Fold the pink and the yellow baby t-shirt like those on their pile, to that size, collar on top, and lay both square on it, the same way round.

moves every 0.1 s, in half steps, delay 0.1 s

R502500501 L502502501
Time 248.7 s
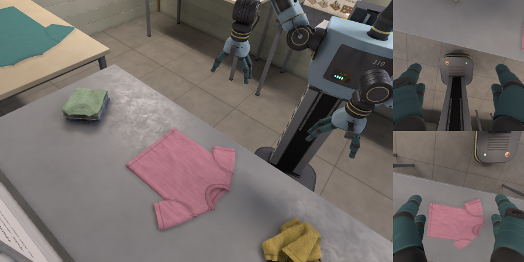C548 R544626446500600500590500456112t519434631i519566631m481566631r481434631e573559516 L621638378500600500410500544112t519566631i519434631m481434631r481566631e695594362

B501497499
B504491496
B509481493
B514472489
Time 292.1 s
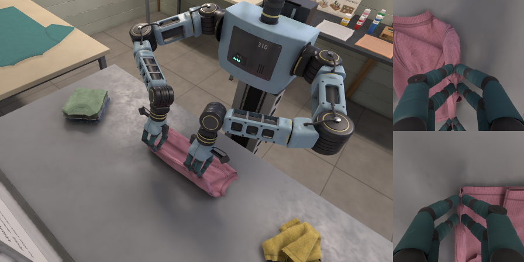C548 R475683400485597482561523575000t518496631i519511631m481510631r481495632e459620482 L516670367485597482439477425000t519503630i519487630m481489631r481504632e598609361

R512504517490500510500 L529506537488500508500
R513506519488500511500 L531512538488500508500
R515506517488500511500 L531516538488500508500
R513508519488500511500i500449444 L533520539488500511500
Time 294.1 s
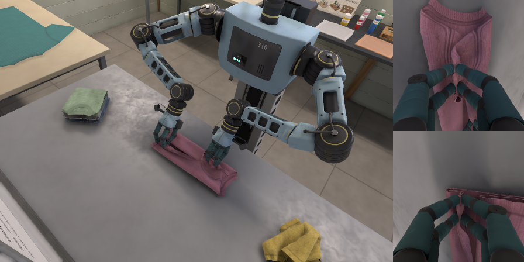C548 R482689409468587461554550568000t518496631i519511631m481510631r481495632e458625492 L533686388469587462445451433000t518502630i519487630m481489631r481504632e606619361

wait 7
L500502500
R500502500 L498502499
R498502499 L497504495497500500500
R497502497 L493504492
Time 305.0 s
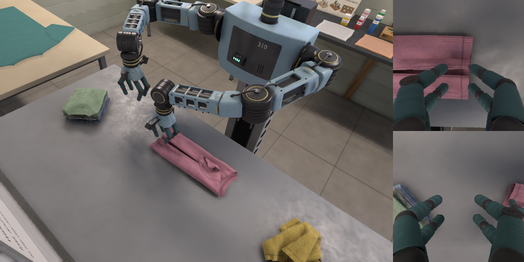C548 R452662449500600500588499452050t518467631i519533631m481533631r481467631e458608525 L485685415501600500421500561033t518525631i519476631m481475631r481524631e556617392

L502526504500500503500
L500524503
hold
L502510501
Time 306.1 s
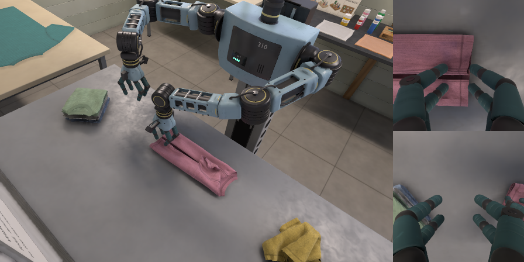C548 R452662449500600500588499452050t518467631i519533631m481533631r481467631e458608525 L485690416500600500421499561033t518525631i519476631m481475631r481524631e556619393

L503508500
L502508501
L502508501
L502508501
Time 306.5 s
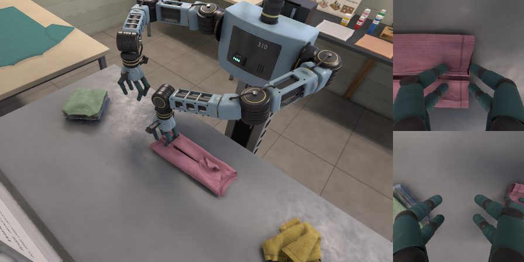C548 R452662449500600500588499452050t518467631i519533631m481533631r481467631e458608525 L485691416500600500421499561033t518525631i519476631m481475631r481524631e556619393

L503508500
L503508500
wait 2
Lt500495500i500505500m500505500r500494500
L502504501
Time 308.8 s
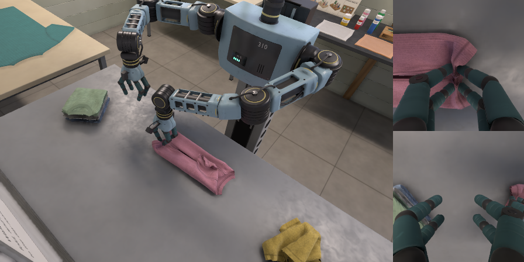C548 R452662449500600500588500452050t518467631i519533631m481533631r481467631e458608525 L485691416500600500421500561001t518503631i519486632m481488631r481505633e556620394

Lt501464467
Lr500450438
Lt500465469
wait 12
L503500500
L503498500
L504490498
L505482497
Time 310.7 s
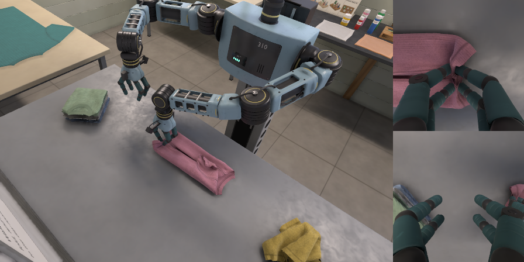C548 R452662449500600500588499452050t518467631i519533631m481533631r481467631e458608525 L485691416500600500421500561000t518501629i519486632m481488631r481505633e556620393

L507472495500500500500
L509466495
L511462493
L511462493
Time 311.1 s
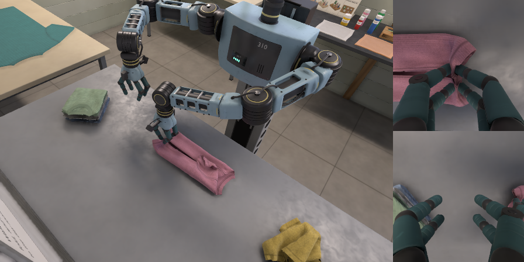C548 R452662449500600500588499452050t518467631i519533631m481533631r481467631e458608525 L485687415500600500421500561000t518501629i519486632m481488631r481505633e557618392

L512462492
L515462491
L519458487502500501500
L523456485
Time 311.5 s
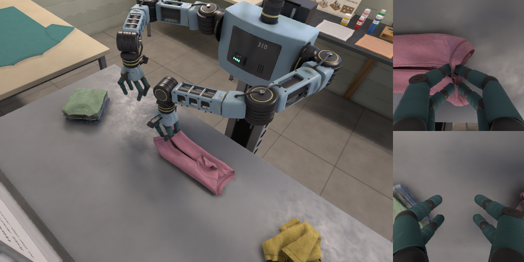C548 R452662449500600500588499452050t518467631i519533631m481533631r481467631e458608525 L487681414500600500421500561000t518501629i519486632m481488631r481505632e558615389

L524454483503500503500
L528454481503500503500
L530456478505500504500
L532458477505500504500
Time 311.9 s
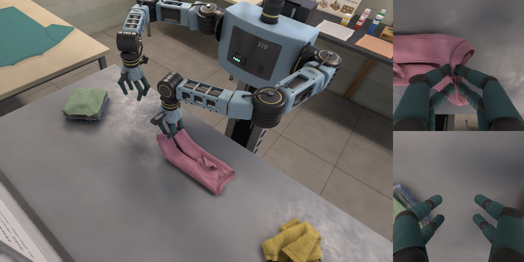C548 R452662449500600500588499452050t518467631i519533631m481533631r481467631e458608525 L490674411498600501421498561000t518501629i519486632m481488631r481505633e562612384

L535462477506500505500
L535466477506500505500
L535470477505500507500
L536474475505500507500
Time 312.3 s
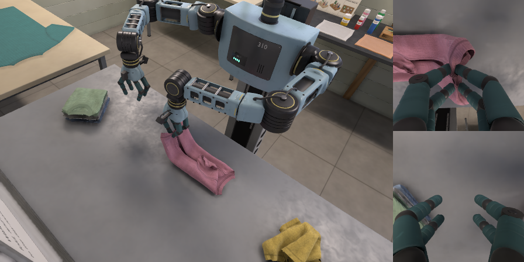C548 R452662449501600500588499452050t518467631i519533631m481533631r481467631e458608525 L495668408495600504421494561000t518501629i519486632m481488631r481505633e568609377

L538478472505500507500
L541480469505500507500
L544480468507500508500
L546482465507500508500
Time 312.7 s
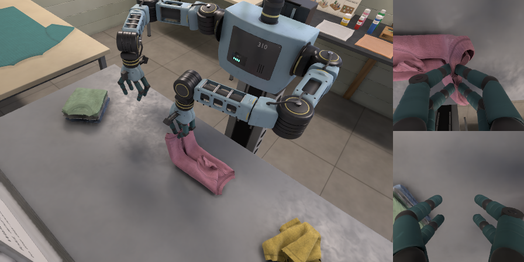C548 R452662449501600500588499452050t518467631i519533631m481533631r481467631e458608525 L500664403491599506421489560000t518501629i519486632m481488631r481505633e575608371

L546484465507500508500
L547488464507500508500
L546490465508500509500
L546494465508500509500
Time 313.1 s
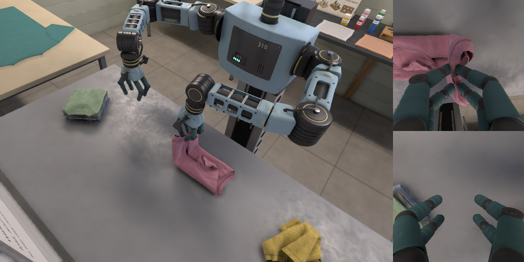C548 R452662449501600500588499452050t518467631i519533631m481533631r481467631e458608525 L507661398487599510422483560000t518501629i519486632m481488631r481505633e584608366

L548498467508500509500
L548502467508500509500
L546508465508500509500
L546512465508500509500
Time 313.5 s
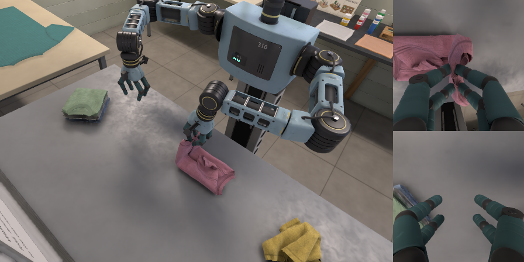C548 R452662449500600500588499452050t518467631i519533631m481533631r481467631e458608525 L514661393482597514423477559000t518501629i519486632m481488631r481506633e595609362

L545516467508500509500
L546520468508500509500
R502502501 L546522468508500509500
L545524467510500510500
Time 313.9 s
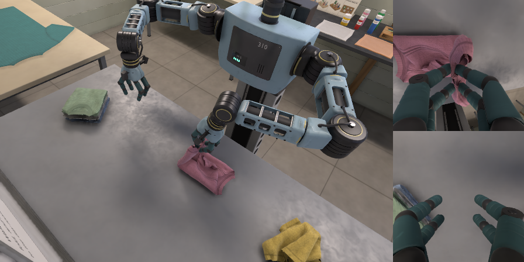C548 R452662449500600500588499452050t518467631i519533631m481533631r481467631e458608525 L520663388477596518424471558000t518501629i519486632m481488631r481506633e606611360

L544526468510500510500
L542528470510500510500
L541530472508500509500
L540534473507500511500
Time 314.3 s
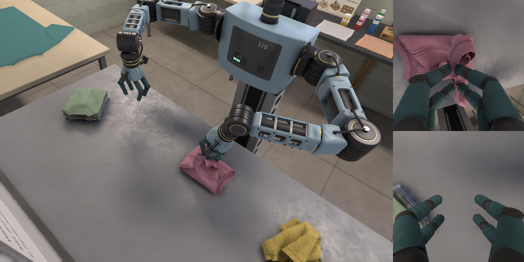C548 R452662449500600500588499452050t518467631i519533631m481533631r481467631e458608525 L527666383472593522426464556000t518501629i519486632m481489631r481506633e617614360

L540538473507500511500
L540544473507500511500
L537548473508500509500
L535548477508500509500
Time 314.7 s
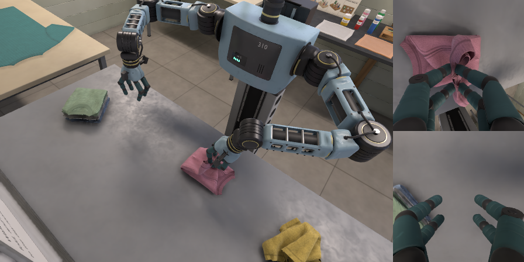C548 R452662449500600500588499452050t518467631i519533631m481533631r481467631e458608525 L532672379467591526428458555000t518501629i519486632m481489631r481506633e626616361

L530546478507500508500
L528544481505500509500
L524540483504500508500m500550445r500450437
L521536484505500507500
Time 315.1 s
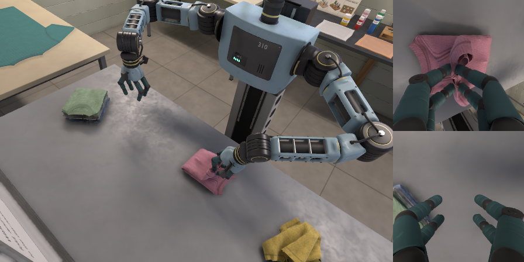C548 R452662449500600500588500452050t518467631i519533631m481533631r481467631e458608525 L537679376463588529430453553000t518501629i519486632m481489631r481506633e632618363

L519532487505500507500
L517530488
L516526490503500505500
L513524490
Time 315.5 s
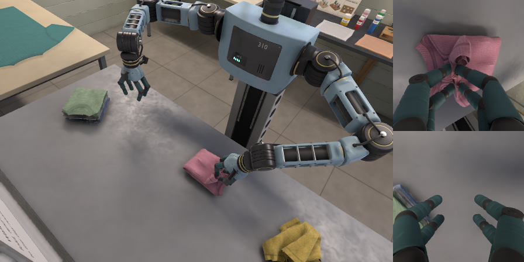C548 R452662449500600500588500452050t518467631i519533631m481533631r481467631e458608525 L539684374460586531432449552000t518501629i519486632m481489631r481506633e635619364

L511520493502500504500
L508514496
hold
L503506500502500501500
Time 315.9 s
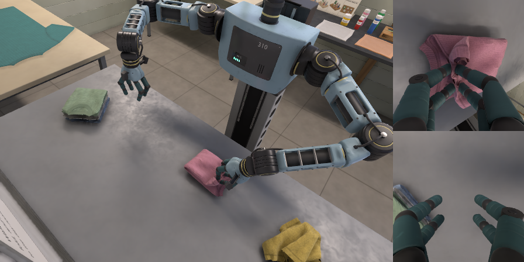C548 R452662449500600500588500452050t518467631i519533631m481533631r481467631e458608525 L541686373458585532432447552000t518501629i519486632m481489631r481506633e637620365

hold
hold
hold
hold
hold
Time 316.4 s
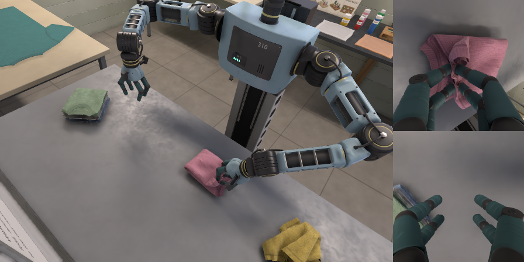C548 R452662449500600500588500452050t518467631i519533631m481533631r481467631e458608525 L541687373458585533433447551000t518501629i519486632m481489631r481506633e637620365

hold
hold
L500502503
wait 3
L502500501
L502500501498500499500t500471475i500551451m500547455r500453448
L502500501497500497500t500493493i500530481m500526483r500473478
L503500500495500493500t500520501i500496497m500493499r500509496
L503500500493500492500t500528502i500484499m500481500r500524498
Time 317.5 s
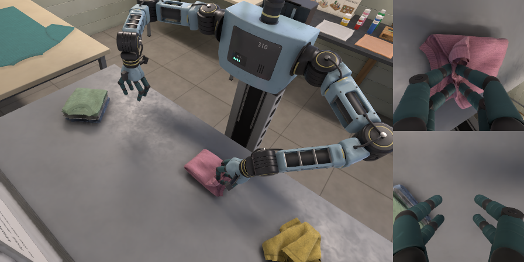C548 R452662449500600500588500452050t518467631i519533631m481533631r481467631e458608525 L541687373459585532432448552000t518503628i519487632m481489630r481507632e637620365

L503498500490500490500t500530503i500479500m500477501r500526499
L502498501489500486500t500517501i500484501m500482501
L502498501487500484500t500505500i500493500m500493500r500508500
L503498500487500481500t500498500i500499500m500499500r500501500
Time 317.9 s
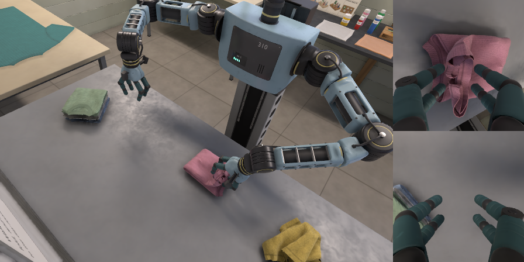C548 R452662449500600500588500452050t518467631i519533631m481533631r481467631e458608525 L541686373464589528429454554046t518533631i519470631m481469631r481531631e635620364

L503498500485500480500m500502500
L504498498484500479500
L503498500482500481500e468486489
L503496500482500481500
